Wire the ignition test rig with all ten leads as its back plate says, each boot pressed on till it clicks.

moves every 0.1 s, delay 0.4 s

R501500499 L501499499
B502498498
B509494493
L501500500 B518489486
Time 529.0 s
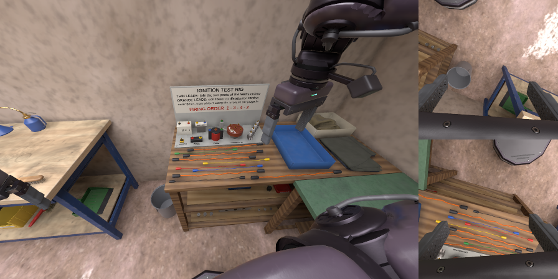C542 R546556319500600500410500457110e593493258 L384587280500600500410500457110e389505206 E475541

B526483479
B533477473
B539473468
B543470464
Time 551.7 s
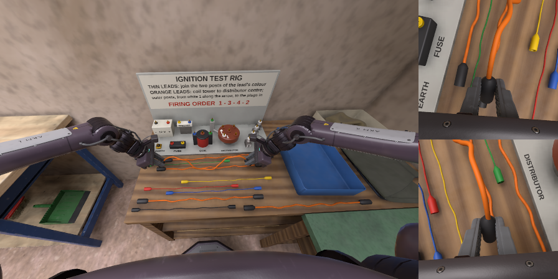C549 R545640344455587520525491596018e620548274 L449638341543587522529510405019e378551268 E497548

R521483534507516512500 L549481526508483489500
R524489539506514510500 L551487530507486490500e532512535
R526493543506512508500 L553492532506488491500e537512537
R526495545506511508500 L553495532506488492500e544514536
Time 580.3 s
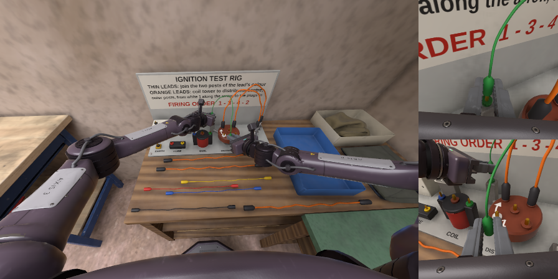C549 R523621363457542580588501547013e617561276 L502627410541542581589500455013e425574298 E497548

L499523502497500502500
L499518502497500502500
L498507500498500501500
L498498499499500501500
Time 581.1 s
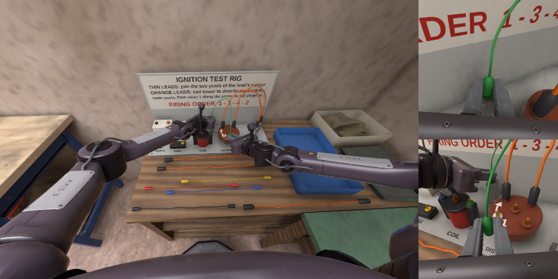C549 R523621364457542580588501547013e617561278 L502631411541542581589500455013e427576299 E497548

hold
L499495499501500499510
L498495499501500499509
hold
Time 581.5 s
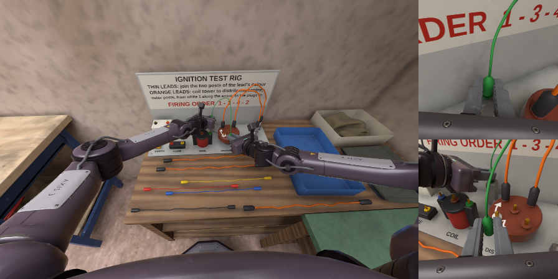C549 R523620363457542580588501547013e617561276 L502630410541543581589500455013e427576298 E497548

hold
hold
hold
L499502496
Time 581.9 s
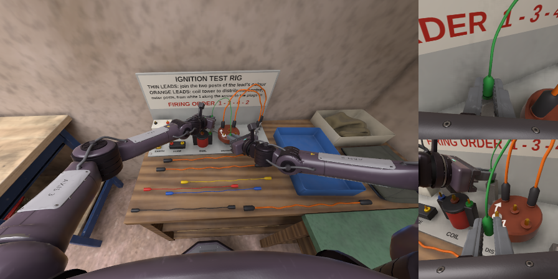C549 R523620363457542580588501547013e617561276 L502631409541543580589500455013e426576298 E497548

L497500492
R497499500 L491497483
R493498502 L482494471
R487497506 L474493460
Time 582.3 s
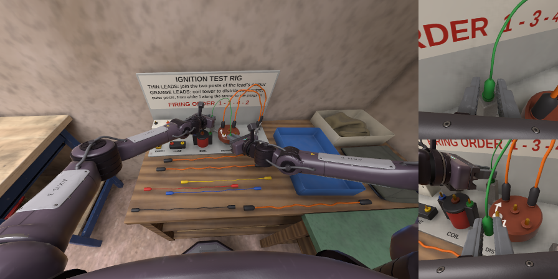C549 R523620363457542580588500547013e617561277 L502629410541542581589500455022e426576298 E497548

R480496510 L468494453
R477496513 L465496449
R477496514 L464496447e454490470
R477496515 L465496449
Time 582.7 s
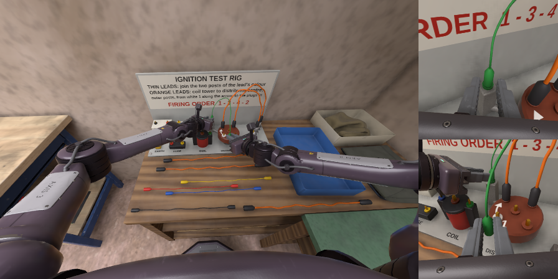C549 R521620364457542580588501547013e615561279 L497628400541542581589500455022e411574293 E497548

R477497516 L467496454
R479499518 L472498463
R482502522 L478499477
R485504523 L484500489
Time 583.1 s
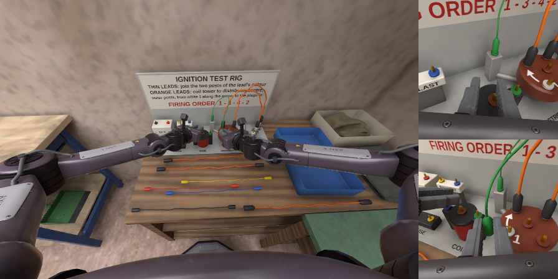C549 R512619371457542580588500547013e608563288 L482626378541542581589500455022e390570279 E497548

R490504518e483501513 L490500496
R495503511 L495500498
hold
R500498499 L500498499
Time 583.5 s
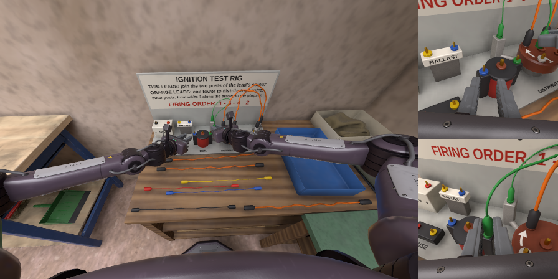C549 R503619381458542580588500547013e599565296 L471625365541542581589499455022e381568269 E497548

hold
hold
hold
hold
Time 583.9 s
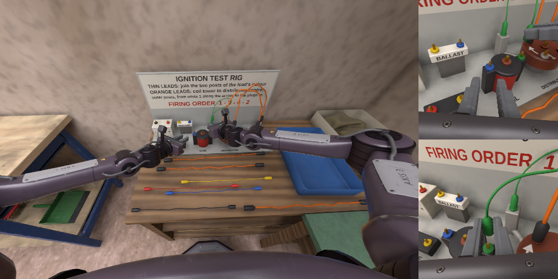C549 R500620385457542580588500547013e597564297 L469624364541542581589499455022e380567267 E497548

R501499499 L501500499
hold
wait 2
R499509496
R498518493 L501499499
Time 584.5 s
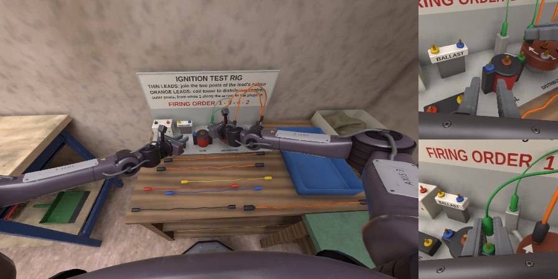C549 R500620385457542580588500547013e597564297 L469625365541542581589500455022e380567268 E497548

R498518494
R500513498
R500512499
R500513499499499500500
R500518500498499499500
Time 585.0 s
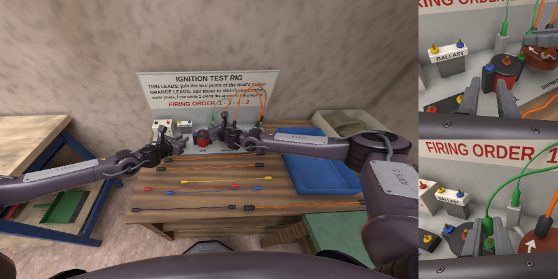C549 R500625383457542580588500547013e596567298 L469625365541542581589499455022e380567268 E497548

R499522500497500498500
R499521500
R499517500
R500508499497499499500
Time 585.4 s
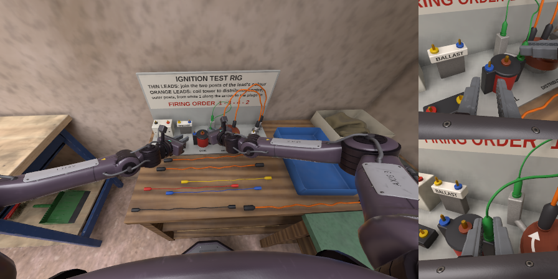C549 R499630384457542580588501547013e594569298 L469624365541542581589500455022e380567268 E497548

R501498498499499500500
R501496497
hold
hold
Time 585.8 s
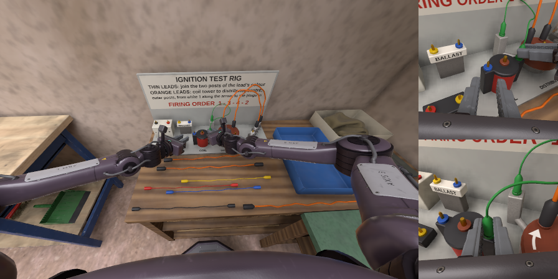C549 R499631385458542580588500547013e593570300 L469625366541542581589500455022e380568270 E497548

hold
R500496498500500500510
R500496498500500500509
hold
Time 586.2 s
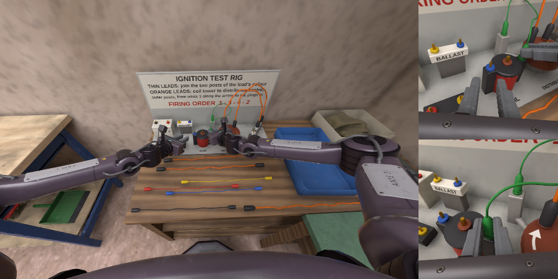C549 R500631383457543580588500547013e595569297 L469625364541542581589499455022e380567267 E497548

hold
hold
hold
R501500499
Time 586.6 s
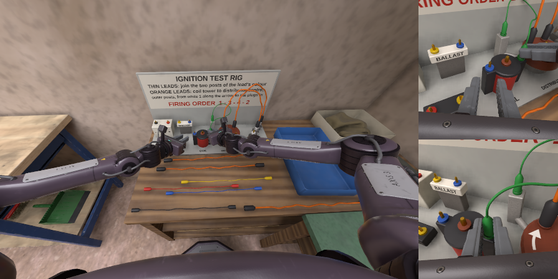C549 R500631383457543580588500547016e595569297 L469624364541542581589499455022e380567267 E497548

R503498494
R507496487
R512493476498498496500
R517492468496495492500e522481488 L500499498500500501500
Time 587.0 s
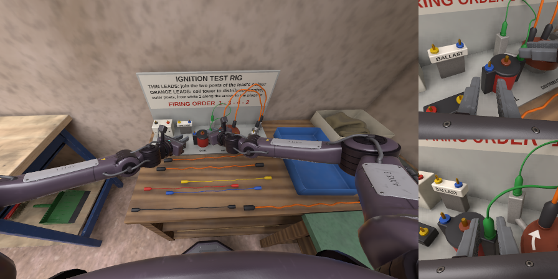C549 R500630383457543580588500547022e595569298 L469625365541542581589500455022e380567268 E497548

R520493467493492488500 L498500497498502503500
R522498469490489483506 L496502495496504507506
R524501476490488481500 L492506492493507512500
R527505483490489481500 L489508489489510516500
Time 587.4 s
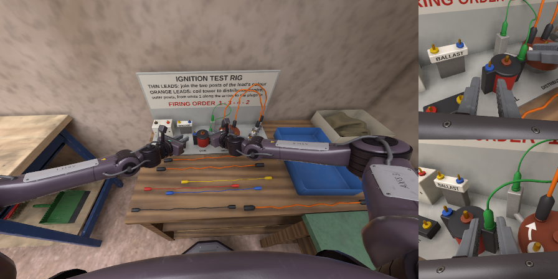C549 R503628375457546578587498549022e602564293 L469625364541542581589500455022e380567268 E497548

R528507487489489482500 L487508487488511519500
R528507488489489482500 L486508486488511520500
R529507488489489482500 L486508485487512520500
R529507488489489482500 L485507485487512520500e511480519
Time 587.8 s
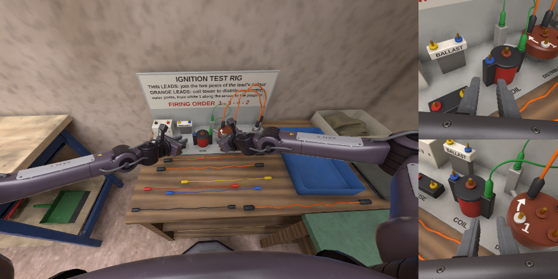C549 R513628364460566564576485564022e608556290 L466627362541555573585508447028e379562268 E497548

R528506488489489481500 L484507486487511520500e514481522
R528506488489489481500 L484507486487511520500
R529505489490489482500 L484507485487512520500
R529505488490489482500 L483507485487512520500
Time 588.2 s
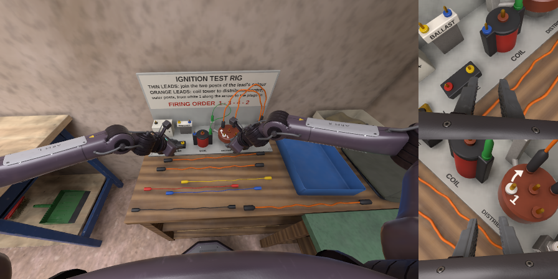C549 R526631359471584546558478578028e607550290 L460630356532578554569519431028e382555273 E497548

R529505488490489482500e482487513 L483506485487511520500
R529506489490489482500 L483506486487511520500
R528508489490489482500 L484509487487512520500e533489525
R526512489490489482500 L485514487487512520500e538486525
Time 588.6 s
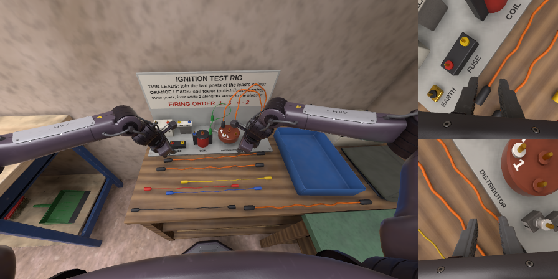C549 R539634354490596528537477590028e603545294 L453634350514593533549522416028e389548282 E497548

R524517491490489482500 L486517488488511519500e544487525
R522520491490490482500e468503518 L486519489488511519500e548491523
R519519492491491484500e468501516 L487518491489510517500e546497519
R516514494493492487500e473503512 L489514493492508514500e537504514
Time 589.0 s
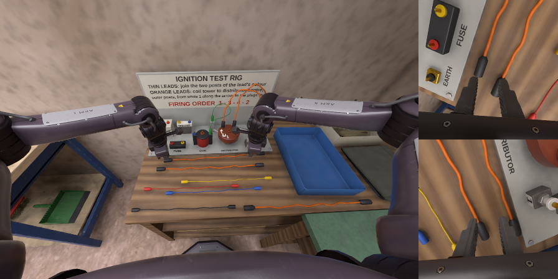C549 R552637349514598513516485598028e594541299 L445637344489599513527515405028e403543292 E497548

R510508495496495492500e484504507 L493509494495505509500
R504504496 L497504496
R501500498500500499500 L499500497499501501500
L500500498
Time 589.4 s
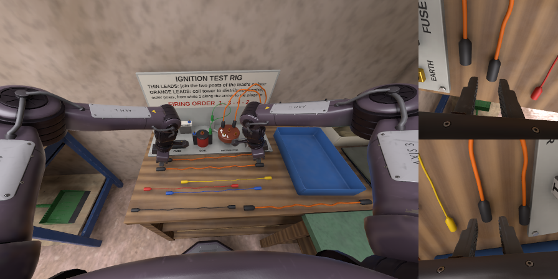C549 R561646346537593503498497600028e582542305 L439646340463593500509503400028e420541300 E497548

hold
hold
hold
hold
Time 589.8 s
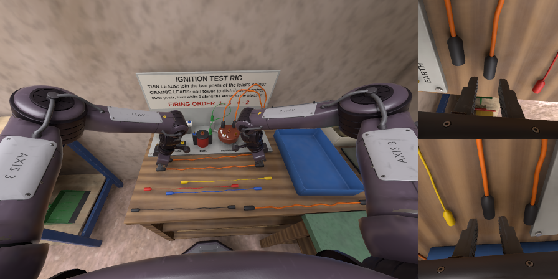C549 R563648345542591502495500600028e581543306 L438648339458591498505500400028e423542301 E497548

R499499498 L499499498
hold
hold
hold
R501509499500499500500 L499509498
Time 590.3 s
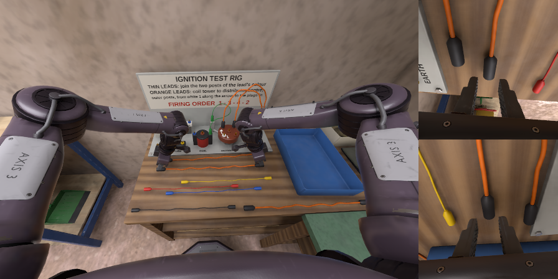C549 R563648345542591502495500600028e581543306 L438648339458591498505500400028e423542301 E497548

R502518499500498500500 L498518498501500500500
R501519500 L498519498
R501516500 L498516499
R500514499 L499514499
R500511499500499500472 L500511498500500500472
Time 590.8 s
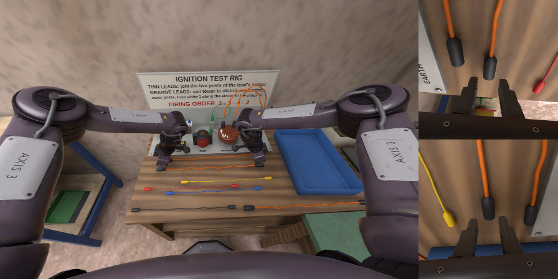C549 R563651345542591502494500600028e580545307 L438651339458591498505500400028e423544301 E497548

R500506499 L500506499
R499502499 L500502499
hold
hold
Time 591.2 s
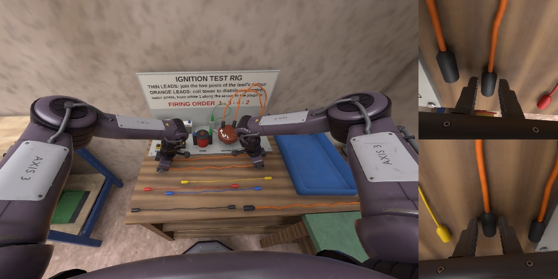C549 R564658345542591502493500600028e578549307 L437658339458591498505500400028e425549302 E497548

hold
hold
hold
hold
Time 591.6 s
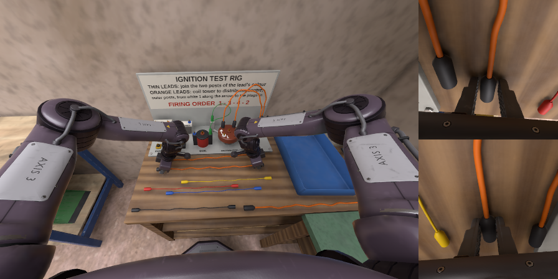C549 R563659346542591503493500600018e578549308 L437659339458591498505500400019e425549302 E497548

R499498498500500504500 L500498500501500495500
R498495498499500509500 L501494500501500490500
R496490498499501516500 L504490499501500483500
R493486498499501523500 L506487498501500478500
R491486498498500526500 L509486498501500475500
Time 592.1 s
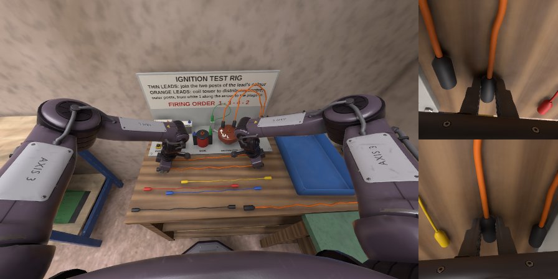C549 R563659346541591503493500600018e580549307 L437659339458591498505500400019e423548302 E497548

R488487498498500526500 L512487499501500474500
R487488499499500526500 L513488501501500474500
R487487500500502525500 L513487502502499474500
R487483503502506523500 L515483504505494477500
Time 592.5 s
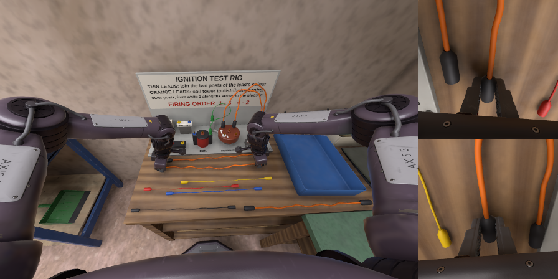C549 R561655345515599501493500600018e596546298 L440655339485599500505500400019e405544293 E497548

R486479507505511520500 L517478507507489481500
R485475509507515517500 L520473511508485484500
R485473512508518515500 L521471514509482485500
R486472513508520515500 L521470515510480486500
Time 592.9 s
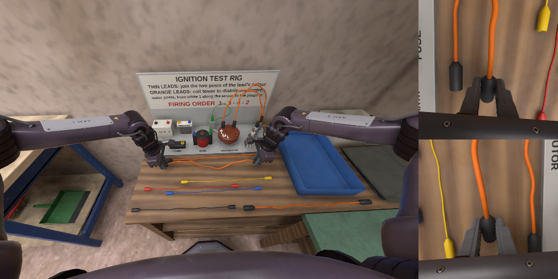C549 R556649345477597500496499600018e610548287 L445649340523597503507501400019e389546281 E497548

R486472513508520515500 L520469515510480486500
R487471514508520514500 L519469515509480486500e492503488
R487472515508520514500 L520470515509480486500e496503494
R486475518508520515500 L522473519510480487500
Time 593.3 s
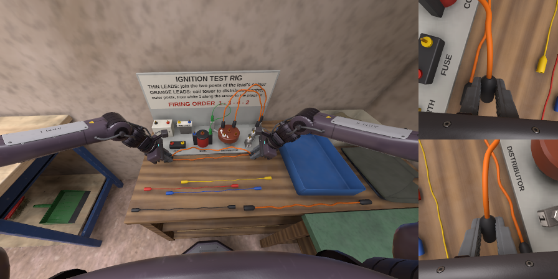C549 R549638351455587519521490597018e619550276 L454637346543587524533510406019e381549272 E497548

R484480523508520515500 L524478522510480487500
R483485530509520514500e494504512 L529484527510480486500
R482489535509520514500e489506520 L532490530510481486500
R482492538508519514500 L532492532510481487500
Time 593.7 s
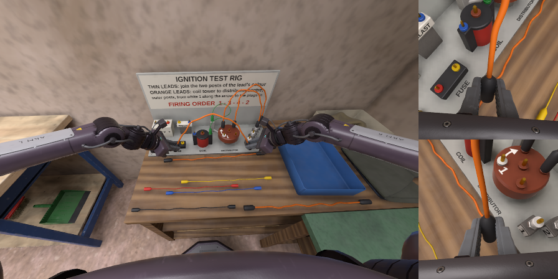C549 R543626358447572544553488584018e623552269 L464624354548572550562512423019e379551269 E497548

R482494537507518513500 L530493532509482488500
R482497534506513509500 L526497530507487491500
R483500530504508505500 L520501528504492495500
R486503525502504502500 L513503525
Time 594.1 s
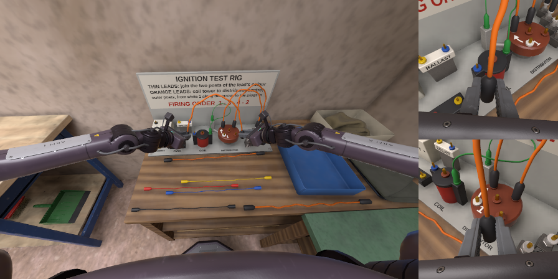C549 R535620372450554568578494563018e619555275 L476617366542553573584506447019e386558278 E497548

R489504518 L508503519501499500500
R493501510 L505502510
R497500503 L502500503
hold
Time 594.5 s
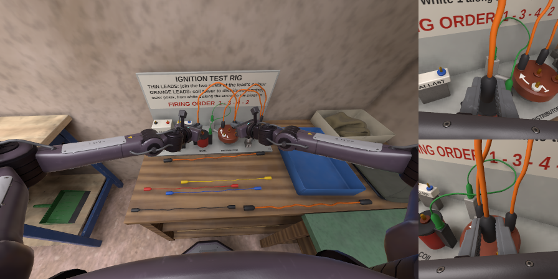C549 R528619387457543579588500548018e610560286 L487617380534542584593500463019e397563288 E497548

hold
hold
hold
R499499499
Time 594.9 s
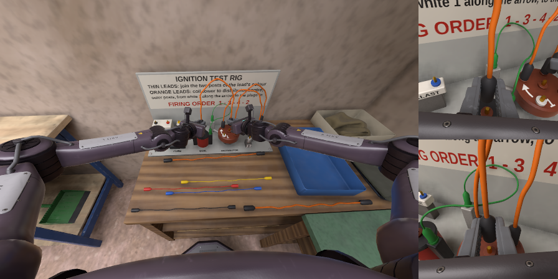C549 R526621391457542580588500547018e608561288 L489618384533542585593500463019e400564289 E497548

hold
L500499499
R499503497 L500504498
R499513495 L501514496500501500500
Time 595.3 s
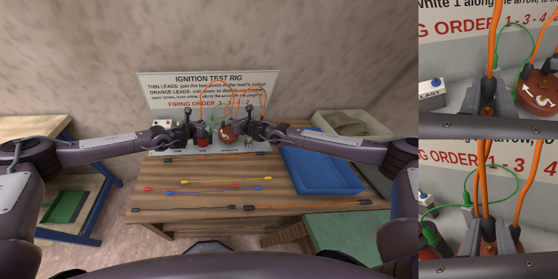C549 R526621391457543580588500547018e608561288 L489618384533542584593500463019e400564289 E497548

R499519494 L501519496e506505503
R499515497 L500516497
R499511499 L500512499
R499511499 L500512500499500500500
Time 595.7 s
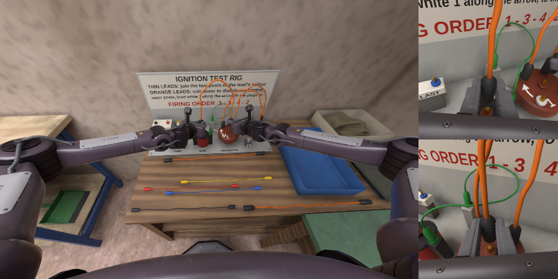C549 R525622391457543580588500547018e608562288 L489619384533542584593500463019e400566289 E497548

R499512500 L500513500
R498517501498500499500 L500517502499500501500
R498523502496500498500 L501523504497500502500
R497527503495500498500e489504509 L501527505496500502500
